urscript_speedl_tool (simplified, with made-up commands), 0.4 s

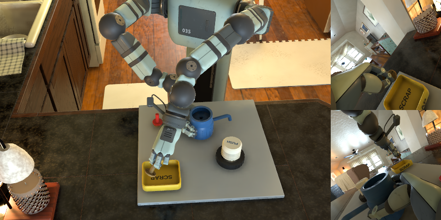R 89 832 801, 81 17 -56, -57 -2 -82, 73, tips 13 -3 105, 17 83 105, 3 82 107, -11 82 104. L -45 789 608, -18 98 -10, 29 15 95, 0, tips 15 -46 100, 23 -42 104, 6 -42 103, -9 -36 47. Base. Camera 1799, -2 69 72, 100 3 0

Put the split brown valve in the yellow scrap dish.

right: speedl(in_tool([0.000, 0.000, 0.001, 0.00, 0.00, 0.00]), a=5)
right: rq_move(71)
right: set_thumb([0.000, 0.000, 0.000])
right: set_index([0.000, 0.000, 0.000])
right: set_middle([0.000, 0.000, 0.000])
right: set_ring([0.000, 0.000, 0.000])
left: speedl(in_tool([-0.024, 0.035, 0.016, -0.07, 0.07, 0.47]), a=5)
left: rq_move(255)
left: set_thumb([0.000, 0.000, 0.000])
left: set_index([0.000, 0.000, 0.000])
left: set_middle([0.000, 0.000, 0.000])
left: set_ring([0.000, 0.000, 0.000])
set_base([0.000, 0.000, 0.000])
